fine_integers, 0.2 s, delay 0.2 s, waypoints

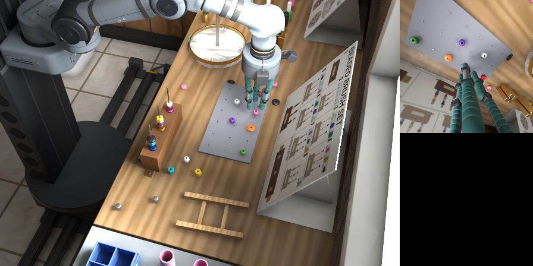R 697 -3 59, -2 0 -100, -97 26 2, 26. Base. Camera 838 -956 1122, -19 59 -78, 96 29 -2
69713,-303,5928,19065,-24818,-180,2551,0,0,0

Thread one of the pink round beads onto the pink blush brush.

70113,-200,4828,19111,-24903,-75,2554,6,-71,-3
